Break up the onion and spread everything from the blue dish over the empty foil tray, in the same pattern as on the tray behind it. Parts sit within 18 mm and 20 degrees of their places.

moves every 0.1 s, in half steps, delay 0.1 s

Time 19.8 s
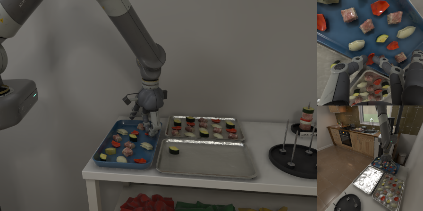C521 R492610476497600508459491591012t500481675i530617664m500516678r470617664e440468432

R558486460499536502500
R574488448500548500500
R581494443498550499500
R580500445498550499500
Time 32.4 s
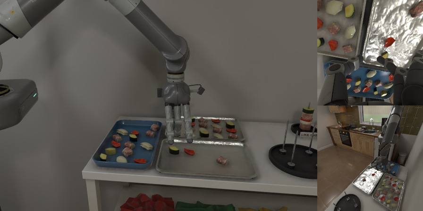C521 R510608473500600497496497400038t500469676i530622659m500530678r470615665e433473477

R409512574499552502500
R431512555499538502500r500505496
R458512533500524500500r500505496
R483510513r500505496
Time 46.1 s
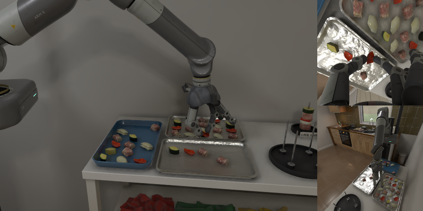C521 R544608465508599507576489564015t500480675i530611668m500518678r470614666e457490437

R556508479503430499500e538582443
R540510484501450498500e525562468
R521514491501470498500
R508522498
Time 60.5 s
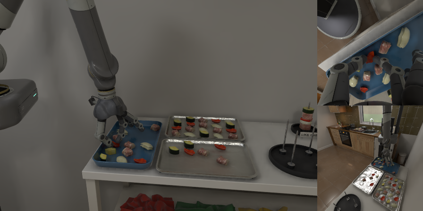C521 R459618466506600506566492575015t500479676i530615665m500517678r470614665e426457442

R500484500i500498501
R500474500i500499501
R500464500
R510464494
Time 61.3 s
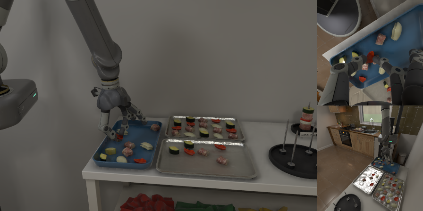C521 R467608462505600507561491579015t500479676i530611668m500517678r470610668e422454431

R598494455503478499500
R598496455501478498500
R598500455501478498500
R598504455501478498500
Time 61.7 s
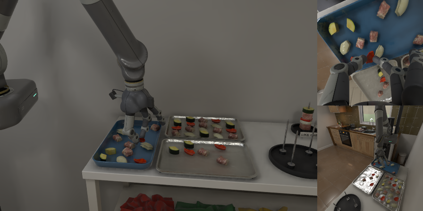C521 R488607452504600509546490588015t500479676i530611668m500517678r470611668e431462419

R598510455501478498500
R582512462501480498500
R556514475499486497500
R529518487499494497500
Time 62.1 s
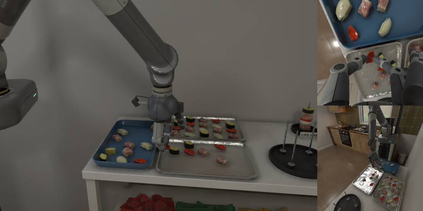C521 R508609443503599510532489594015t500479676i530611668m500517678r470611668e440472412

R509524496
R502528501
R499526502
R499520502500500500500
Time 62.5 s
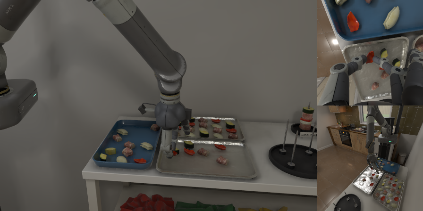C521 R510615442503599510530489595015t500479676i530611668m500517678r470611668e443476411

R498514499
R499508497
R500504500
hold
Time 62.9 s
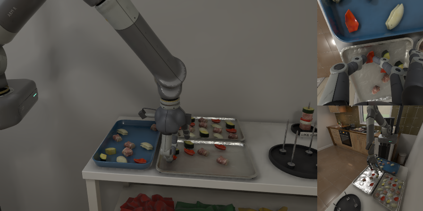C521 R510618442503599510530489595015t500479676i530611668m500517678r470611668e444477411

hold
hold
R498498499t500501500m500498499
Rt500501500m500501500
R500498500t500498500m500502500
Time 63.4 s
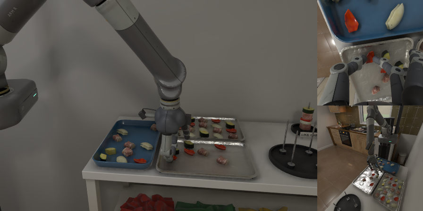C521 R510618442503599510530489595015t500479676i530611668m500517678r470611668e444477411

Rt500497500m500503500
hold
Ri500505496m500503500r500505497
Ri500509493r500509493
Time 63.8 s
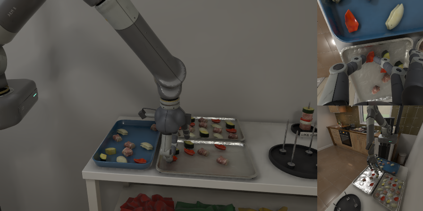C521 R510617442503599510530489595020t500477676i530611668m500520678r470611667e444477411

R500498500i500511492r500511492
R500488500i500509493r500509493
R500476500i500506495
R500468500r500503498
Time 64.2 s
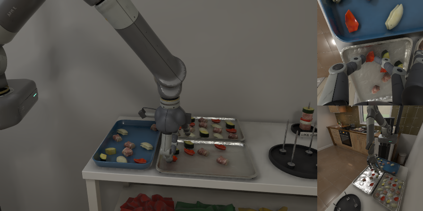C521 R510616442503599510530489595022t500476676i530622659m500522678r470623659e442476411

R497466501500498500500
R484470504500486500500i500501499
R464478509497470501500r500501499
R441486514496448500500e474480489
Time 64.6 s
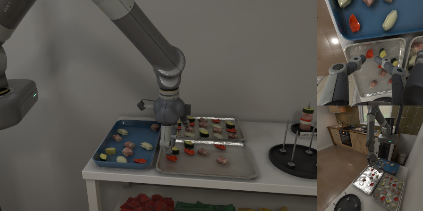C521 R507609442503599510523490597022t500476676i530624657m500522678r470623659e438471411

R421490521496430500500
R411494522496422500500
R410500524496422500500
R410508524496422500500
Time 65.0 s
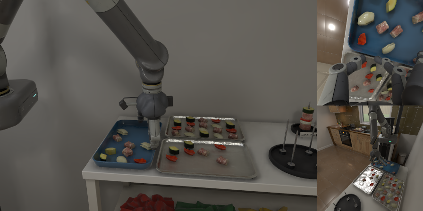C521 R490607447499600507470493595022t500476676i530624657m500522678r470623658e431465410

R414514522496426500500
R434516518497444501500
R459516511497466501500
R482510503500484500500
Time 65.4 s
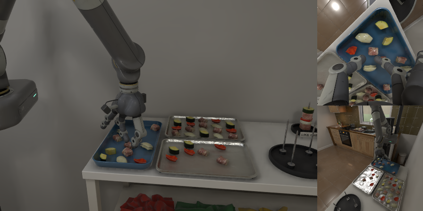C521 R473610451498600503428496570022t500476676i530624657m500522678r470623658e429463412

hold
hold
hold
R501514503499502502500t500495500m500504500
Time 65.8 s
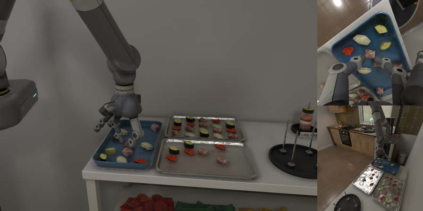C521 R472611452498600503425496567022t500476676i530624657m500522678r470623658e428463411

R499526502t500492500m500508500
R502528501m500508500
R500526500t500495500
R500520500
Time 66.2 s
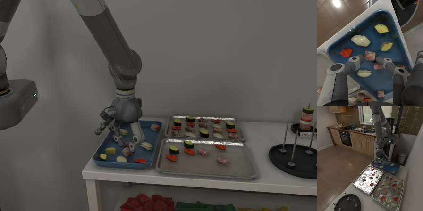C521 R472616452497600502426496567036t500469676i530624657m500529678r470623658e433466412

R500514500
hold
hold
hold
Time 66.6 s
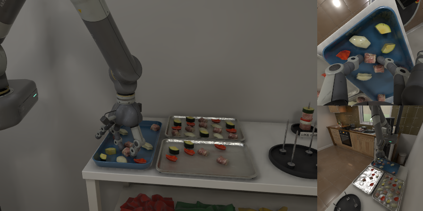C521 R472618452497600502426496567039t500468676i530624657m500530678r470623658e434467412

R500500500
Rt500504500m500496500
Rt500505500m500495500
Rt500505500
Rt500505500m500495500
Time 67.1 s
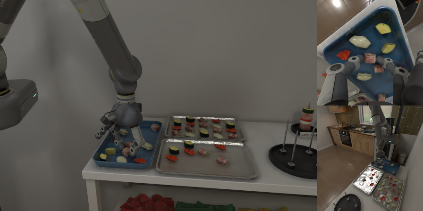C521 R472619452497600502426496567031t500472676i530624657m500526678r470623658e434467413

Rt500505500m500495500
Rt500502499i500499501m500497499r500501499
Rt500502499i500494505m500496498r500498502
Ri500493506r500496503
Rt500504499i500492506m500494499r500496504
Ri500493505
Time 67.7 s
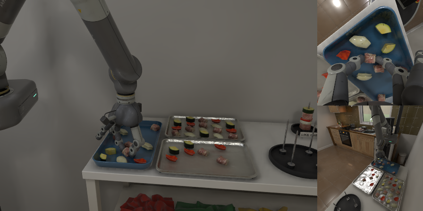C521 R472619452497600502426496567029t500473676i530619662m500525678r470619662e434467413

Ri500494504m500495499r500499500
R500498500i500495503r500499501
R500490500r500496503
R500478500
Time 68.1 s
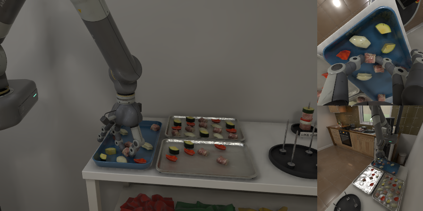C521 R472618452497600502426496567028t500473676i530612667m500525678r470617663e434467412

R500468500i500499501r500498501
R500462500500504500500r500499501
R512470503500516500500r500498501
R526482503500534500500
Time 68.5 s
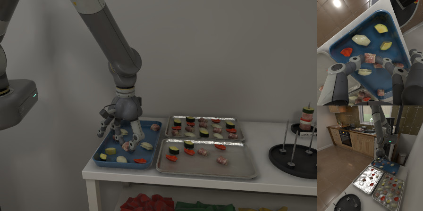C521 R473611452497600502428496569028t500473676i530611668m500525678r470615665e429463412

R547490506500560500500r500500499
R563492511500580500500r500499501
R569492512500588500500
R570492511500590500500
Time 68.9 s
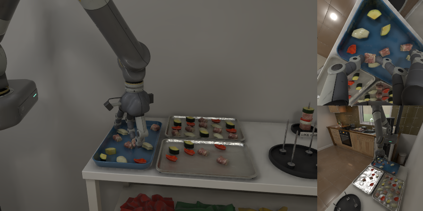C521 R484609454499600503470496595028t500473676i530610668m500525678r470613667e432464417

R570494511500592500500
R570498511500592500500r500501499
R570498511498590499500e528518532
R569498512498590499500
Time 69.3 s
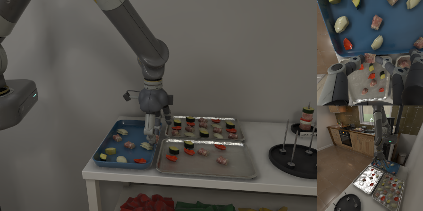C521 R500608456500600503540497592028t500473676i530610668m500525678r470611668e438468425

R569500512501590498500r500499500
R571500513501590498500
R570500511498590499500
R569502512498590499500
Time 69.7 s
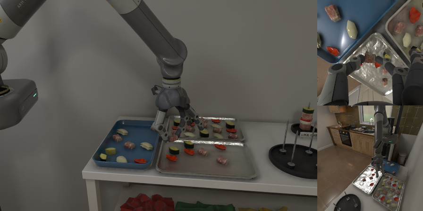C521 R516608458502600502590497544028t500473676i530610668m500525678r470611668e445474434

R571504513499590497500
R572506512499590497500
R570508511498590499500
R566510510500586500500
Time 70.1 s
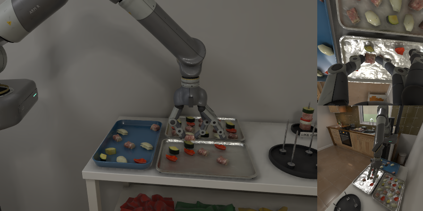C521 R531609461502600499597497475028t500473676i530610668m500525678r470611667e452484445

R550510510499564497500
R529512505499538497500
R513518501501518498500
R505526499
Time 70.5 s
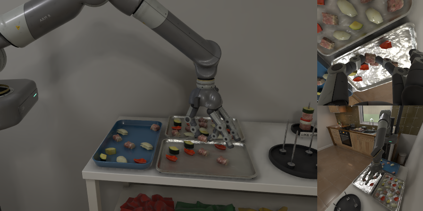C521 R541611462502600498578497437028t500473676i530610668m500525678r470611667e456492450

R500528500
R497524501499498497500
R500516500
R498512499
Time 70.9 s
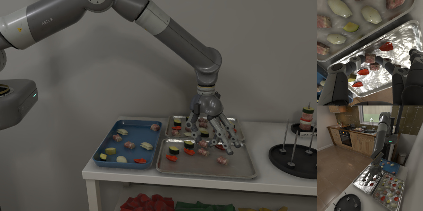C521 R541617462503600498578497437028t500473676i530610668m500525678r470611667e458494450

R500506500500500500500
hold
hold
hold
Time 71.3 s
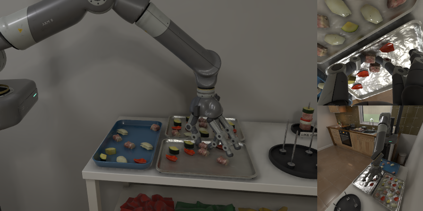C521 R541618462503600498578496437028t500473676i530610668m500525678r470611667e458495450

Rt500502499m500497499
R500498500t500499500m500499500
Rt500498500m500502500
Rt500497500m500503500
Rm500503500
Ri500505496r500505497
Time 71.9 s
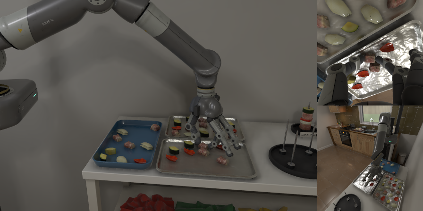C521 R541618462503600498578496437032t500471676i530610668m500527678r470611667e458495450

R500498500t500498500i500510493m500502500r500509493
R500488500t500498500i500511492r500511492
R498476499i500509494r500509493
R498468499i500505496
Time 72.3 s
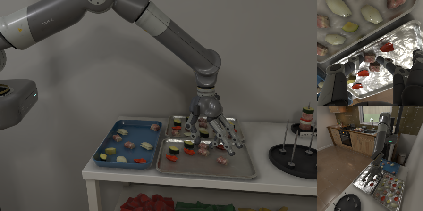C521 R541616462503600498578496437037t500469676i530620661m500529678r470620661e457493450

R497464501i500503497r500503498
R479472504500504500500
R453480510500508500500i500503497
R414486517501514503500i500505496e459438504
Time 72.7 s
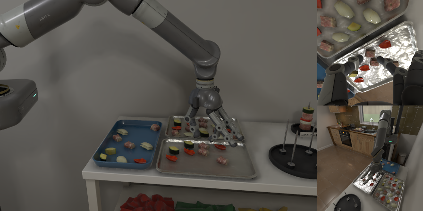C521 R538610463503600498576496435038t500468676i530621660m500529678r470624658e453485451

R385488523501518503500r500502498e445426507
R372492525500520500500i500503497
R369494526499520502500
R371498527501520503500
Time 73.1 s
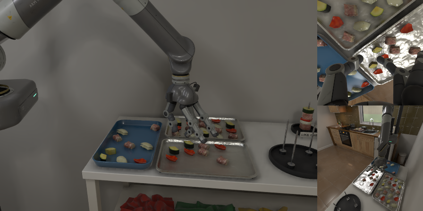C521 R513607468503600498567496425038t500468676i530625657m500529678r470623659e439469454

R373500524501520503500
R371502523501520503500
R372504525501520503500
R372510525501520503500
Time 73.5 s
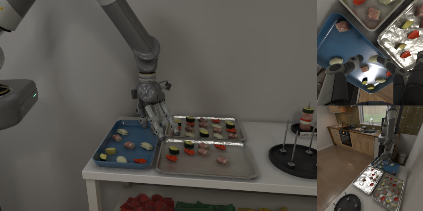C521 R484608474502600498554498416038t500468676i530625657m500529678r470623659e424458458

R379512525501518503500
R408512519499514502500
R446512510499508502500
R476508505
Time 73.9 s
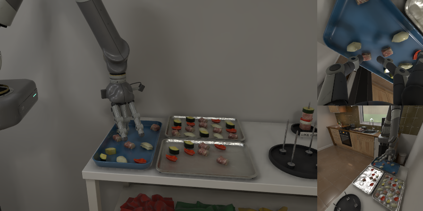C521 R461610479502600498543498410038t500468676i530625657m500529678r470623659e416454462

R495504501
hold
hold
R501514498
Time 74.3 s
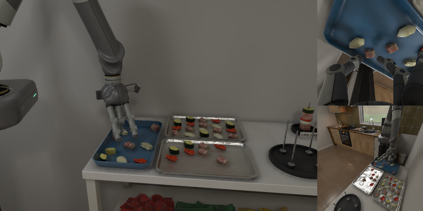C521 R459611479501600498543498410038t500468676i530625657m500529678r470623659e416455462

R502526497
R504528498
R501524498
R500520500
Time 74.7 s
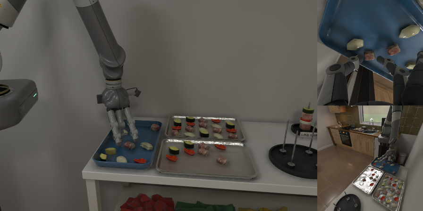C521 R460616479500600498543498410038t500468676i530625657m500529678r470623659e421458464

R500514500
R500506500
hold
hold
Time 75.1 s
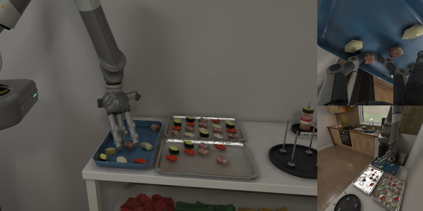C521 R460619479500600498543498410038t500468676i530625657m500529678r470623659e422459465

R500500500
Rt500505500m500495500r500502498
hold
Rt500505500m500494500
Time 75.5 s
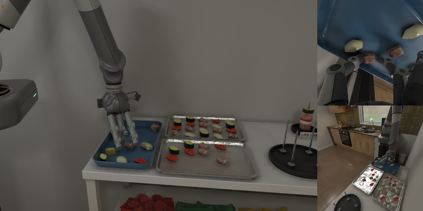C521 R460619479501600498543498410032t500471676i530625657m500526678r470622659e422459465

Rt500505500m500494500
Rt500503499i500498502m500495498r500501499
Ri500493506r500499501
Rr500497502
Ri500493506r500497503
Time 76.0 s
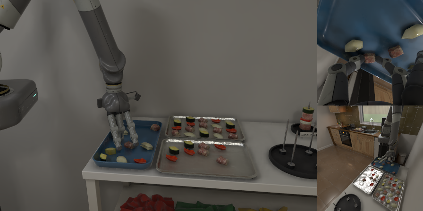C521 R460619479501600498543498410029t500472676i530621660m500525678r470621661e422459465

Ri500494505r500497502
Ri500495504r500495504
Ri500498501
R500498500r500495503
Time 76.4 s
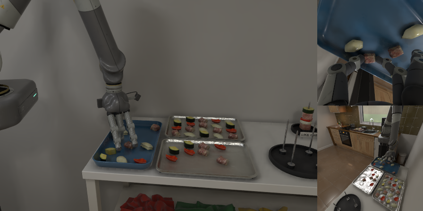C521 R460619479501600498543498410029t500472676i530615665m500525678r470617663e422459465

R500490500i500499500r500498501
R500478500i500497502r500498501
R500466500r500498501
R502462497
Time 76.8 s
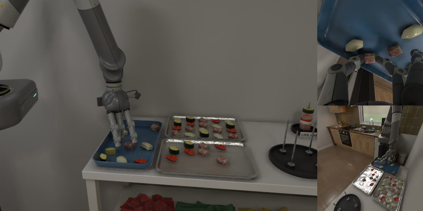C521 R460615479501600498543498410029t500472676i530612667m500525678r470613666e419456463

R516470484500496500500
R536480465500494500500
R565486440500490500500e527502453
R585488417499486502500e539510444
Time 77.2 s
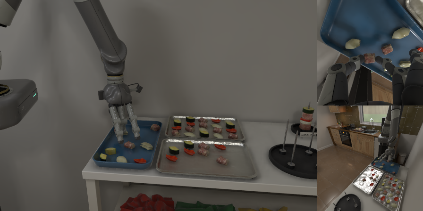C521 R465609474501600498546498411029t500472676i530611668m500525678r470610668e419455456

R593492408501486503500
R594494409500486500500
R594498409501484498500
R594502409501484498500
